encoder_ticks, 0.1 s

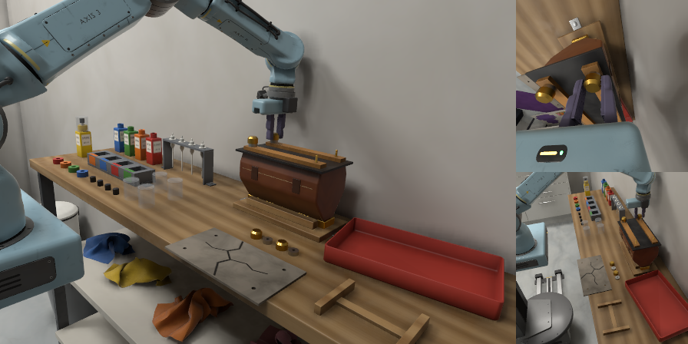R joints -3 50 -21 69 -4 76 55, 689 -86 186, 0 1 -100, 100 -10 0, 23. Torso joints 540. Base. Camera -26 -654 350, 72 63 -28, 67 -74 5
2019,2616,1815,2830,2007,2912,2678,23,540,0,0,2048

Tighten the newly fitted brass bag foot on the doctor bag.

2019,2618,1815,2827,2008,2913,2678,38,540,0,0,2048
